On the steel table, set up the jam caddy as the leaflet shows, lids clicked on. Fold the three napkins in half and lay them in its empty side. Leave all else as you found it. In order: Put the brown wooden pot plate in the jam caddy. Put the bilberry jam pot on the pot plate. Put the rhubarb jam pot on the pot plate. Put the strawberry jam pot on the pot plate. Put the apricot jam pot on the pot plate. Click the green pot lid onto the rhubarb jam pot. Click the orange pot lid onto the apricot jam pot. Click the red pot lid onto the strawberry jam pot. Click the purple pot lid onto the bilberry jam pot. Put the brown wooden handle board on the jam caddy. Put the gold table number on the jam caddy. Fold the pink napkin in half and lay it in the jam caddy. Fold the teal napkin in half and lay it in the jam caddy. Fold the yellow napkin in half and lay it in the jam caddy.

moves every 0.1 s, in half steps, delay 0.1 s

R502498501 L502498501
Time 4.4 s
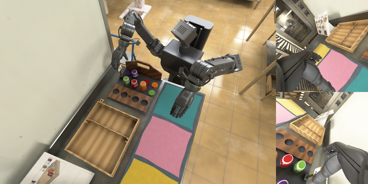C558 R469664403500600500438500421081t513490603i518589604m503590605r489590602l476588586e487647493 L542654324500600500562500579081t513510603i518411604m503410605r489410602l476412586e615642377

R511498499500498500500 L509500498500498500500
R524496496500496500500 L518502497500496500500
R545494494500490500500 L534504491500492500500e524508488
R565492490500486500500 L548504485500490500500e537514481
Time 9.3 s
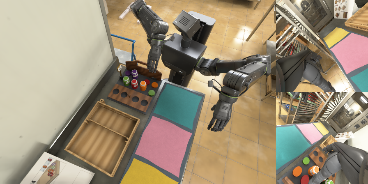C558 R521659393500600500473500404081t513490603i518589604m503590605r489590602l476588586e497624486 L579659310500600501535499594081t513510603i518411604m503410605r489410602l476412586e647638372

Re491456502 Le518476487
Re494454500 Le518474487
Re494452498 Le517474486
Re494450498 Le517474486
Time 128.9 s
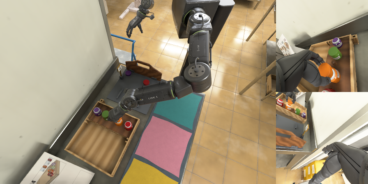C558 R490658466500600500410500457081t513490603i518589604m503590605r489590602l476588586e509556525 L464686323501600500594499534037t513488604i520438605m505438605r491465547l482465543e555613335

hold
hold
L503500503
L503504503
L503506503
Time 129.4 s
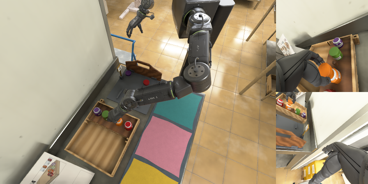C558 R490658466500600500410500457081t513490603i518589604m503590605r489590602l476588586e509556525 L463686323500600500594500534037t513488604i520438605m505438605r491465547l482465543e555613335

L503510503
L503512503
L503514503
L503514503
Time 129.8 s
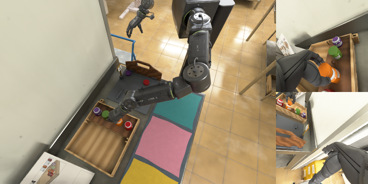C558 R490658466500600500410500457081t513490603i518589604m503590605r489590602l476588586e509556525 L464688323500600500594500534037t513488604i520438605m505438605r491465547l482465543e554613335

L504514501
L503514503
L503514503
L503512503
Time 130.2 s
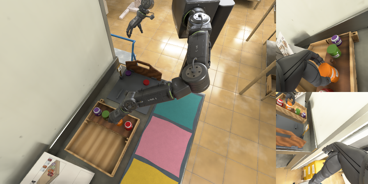C558 R490658466500600500410500457081t513490603i518589604m503590605r489590602l476588586e509556525 L464691323500600500594500534037t513488604i520438605m505438605r491465547l482465543e553614335

L501510502
L501506502
L501504502
hold
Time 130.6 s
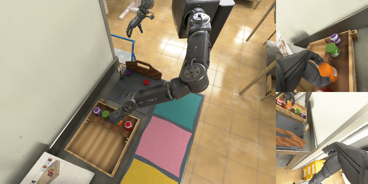C558 R490658466500600500410500457081t513490603i518589604m503590605r489590602l476588586e509556525 L464693323500600500594500534037t513488604i520438605m505438605r491465547l482465543e553614335

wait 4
L503498503
hold
hold
hold
L503500503t502470492i498515496m500515495r500499500
L503502503t504458483i498522493m500521491
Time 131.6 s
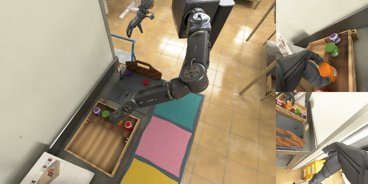C558 R490658466500600500410500457081t513490603i518589604m503590605r489590602l476588586e509556525 L464694323500600500594500534037t513488604i520438605m505438605r491465547l482465543e553614335

L503504503t504457483
L501506502t504457482i497523493m499523491
L501506502t505457482i496523492
L504508501
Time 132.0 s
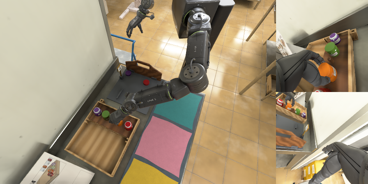C558 R490658466500600500410500457081t513490603i518589604m503590605r489590602l476588586e509556525 L464694323500600500594500534035t512486604i521439605m506438605r491464547l482465543e552615336

L504510501
L502514501
L502516501
L504518501
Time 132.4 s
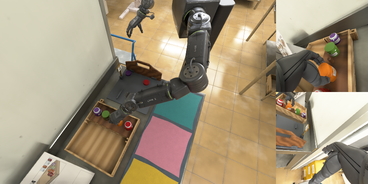C558 R490658467500600500410500457081t513490603i518589604m503590605r489590602l476588586e509556524 L464694323499600500594501534035t512486604i521439605m506438605r491464547l482465543e552615336

L504520501
L502522501
hold
L504520501
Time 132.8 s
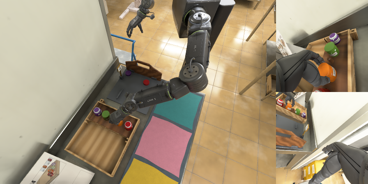C558 R490658467500600500410500457081t513490603i518589604m503590605r489590602l476588586e509556524 L464695323499600500594501534035t511487604i521440605m506438605r491464547l482465543e551615336

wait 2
L504518499
L504514499
L504510499
L504506499
L504502501
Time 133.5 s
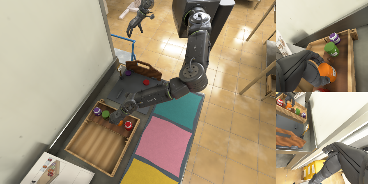C558 R490658467500600500410500457081t513490603i518589604m503590605r489590602l476588586e509556524 L464695323499600500594501534035t511487604i521440605m506438605r491464547l482465543e551615336

L504498501
L504492501
L504488501
L503486503
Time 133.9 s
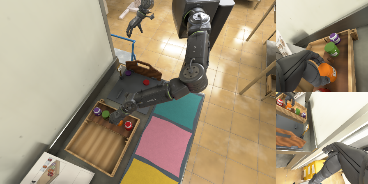C558 R490658466500600500410500457081t513490603i518589604m503590605r489590602l476588586e509556525 L464694323500600500594500534035t511487604i521440605m506438605r491464547l482465543e552615335

L503484503
L503486505
hold
L501492502
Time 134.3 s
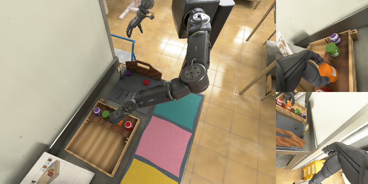C558 R490658466500600500410500457081t513490603i518589604m503590605r489590602l476588586e509556525 L464693323500600500594500534035t511487604i521440605m506438605r491464547l482465543e553614335

hold
hold
hold
hold
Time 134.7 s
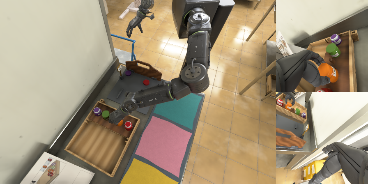C558 R490658466500600500410500457081t513490603i518589604m503590605r489590602l476588586e509556525 L464692323500600500594500534035t511487604i521440605m506438605r491464547l482465543e553614335

L503500505t505462486i497518495m499519492
L503502505t504467490i497516496m499517494
L503504503t503470492i497514497m499515495
L503506503t503473493i497513497m499514495
L501506502t502475494i498513497m500513496
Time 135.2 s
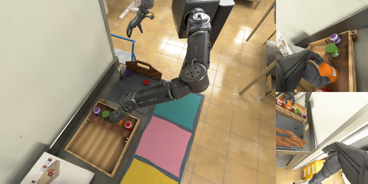C558 R490658466500600500410500457081t513490603i518589604m503590605r489590602l476588586e509556525 L464693323500600500594500534036t512487605i520439605m505438605r491464547l482465543e553614335

L501504502t502476494i499512497
L503502503t501477495m500512496
L504502501t501478495i498511497
Li498511498
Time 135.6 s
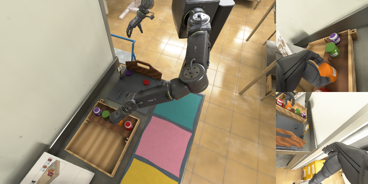C558 R490658466500600500410500457081t513490603i518589604m503590605r489590602l476588586e509556525 L464694323500600500594500534036t512488604i521439605m505438605r491464547l482465543e552615335

Lt501479496i498510498m500511497
L503498503
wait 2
Lt500489499i499505499m500506499
L503496503t501500500i500501500m500501500
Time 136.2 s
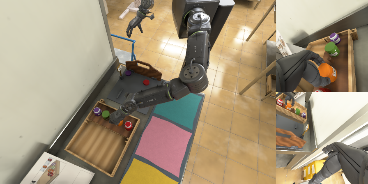C558 R490658466500600500410500457081t513490603i518589604m503590605r489590602l476588586e509556525 L464694323500600500594500534037t511488604i520439605m505438606r491464547l482465543e552615335

Lt500501500i500499500m500499500
Lt500501500i500498500m500498500
Lt500501500i500498500m500498500
Lt500502500i500497500m500497500
Lt500507500i500491500m500492500r500502502l500502502
Lt501504500r500503503l500501502
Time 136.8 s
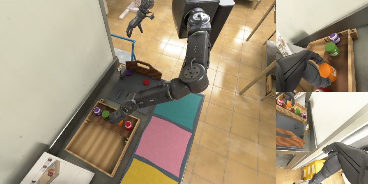C558 R490658466500600500410500457081t513490603i518589604m503590605r489590602l476588586e509556525 L464694323500600500594500534046t512492605i521434606m506433606r491464547l482465543e553615335

Lt501502500r500501505l501502505
Lt501499500r500500503l500500503
Lr500500502l500500502
Lr500500502l500500501
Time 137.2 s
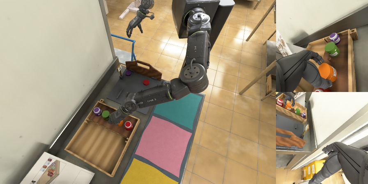C558 R490658466500600500410500457081t513490603i518589604m503590605r489590602l476588586e509556525 L464694323500600500594500534054t513494605i520428605m506428606r491466552l481466547e553615335

Ll500500501
Lr500500502
Lr500500502l500500501
hold
L501496502t500501500i499499500m500499500l501500501
L503490503r500500501
L505480504t500502500i500498500m500497500
L507460506
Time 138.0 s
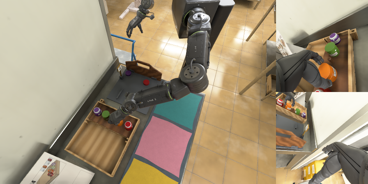C558 R490658466500600500410500457081t513490603i518589604m503590605r489590602l476588586e509556525 L464694323500600500594500534055t513494605i520427605m506427606r491466555l482466549e553614335

L511444513500502500500i500499500l500501501
L521450535500514500500
L535470560500528500500
L544488577500536500500
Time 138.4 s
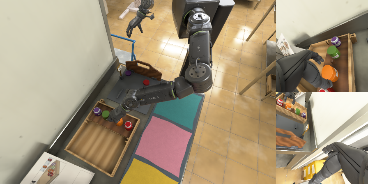C558 R490658466500600500410500457081t513490603i518589604m503590605r489590602l476588586e509556525 L466686326500600500595500530058t513496605i520426605m506425606r491466556l482467550e559612334

L550500587502540501500
L551504590502540501500
L551504592502540501500
L551504592500540500500
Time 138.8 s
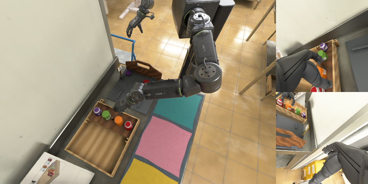C558 R490658466500600500410500457081t513490603i518589604m503590605r489590602l476588586e509556525 L474686340499600500600501507058t513496605i520426605m506425606r491466556l482467550e567612333

L551506590501542498500t500501500i500499500
L551506592501542498500
L552506592501542498500
L552506592502540501500
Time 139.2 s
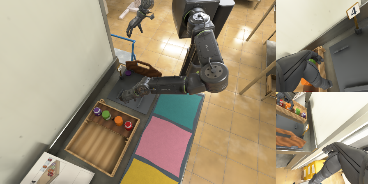C558 R490658466500600500410500457081t513490603i518589604m503590605r489590602l476588586e509556525 L482687355500600500599500483059t513496605i520425605m506425606r491466556l482467550e571611333

L551506592502540501500
L551506592502540501500
L551506590501540498500
L551504590501542498500
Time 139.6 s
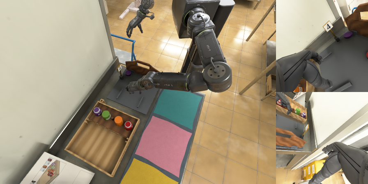C558 R490658466500600500410500457081t513490603i518589604m503590605r489590602l476588586e509556525 L491688370499600500592501461059t513496605i520425605m506425606r491466556l482467550e573611333

L552506592501542498500
L551506592500542500500
L551508590500540500500
L548514587500536500500
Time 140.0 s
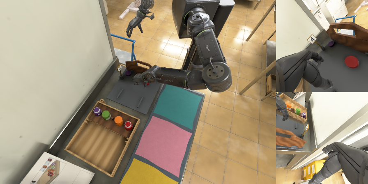C558 R490658466500600500410500457081t513490603i518589604m503590605r489590602l476588586e509556525 L498689383500600499582500442059t513496605i520425605m506425606r491466556l482467550e572611333

L544528579501532498500
L534550564501522498500
L524570546e443524502
L514576529502504501500e446524505
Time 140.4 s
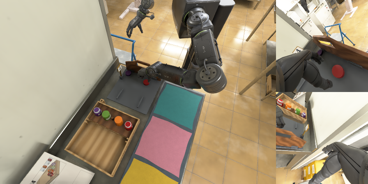C558 R490658466500600500410500457081t513490603i518589604m503590605r489590602l476588586e509556524 L506695397500600499568499427059t513496605i520425605m506425606r491466556l482467550e564615334

L510570515
L508554509
L505540504
L503522503
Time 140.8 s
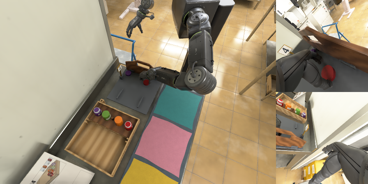C558 R490658466500600500410500457081t513490603i518589604m503590605r489590602l476588586e509556524 L507706400500600500568500426059t513496605i520425605m506425606r491466556l482467550e558619335

hold
hold
hold
hold
hold
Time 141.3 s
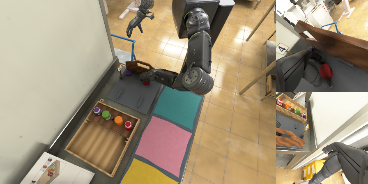C558 R490658466500600500410500457081t513490603i518589604m503590605r489590602l476588586e509556525 L507708400500600500568500426059t513496605i520425605m506425606r491466556l482467550e557619335

L502500501
L500500500
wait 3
Lt500498500i500502500m500503500
Lt500496500i500504500m500505500
Li500504500
